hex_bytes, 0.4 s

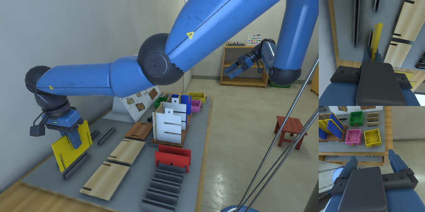R 384 267 990, -76 64 10, 13 -1 99, 94. L -286 339 473, 5 99 16, 95 0 -31, 10. Base. Camera 1267, -1 42 91, 100 4 0

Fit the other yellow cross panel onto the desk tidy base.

800800800800800800000BB7A6D7AA81A811861FFF800800800
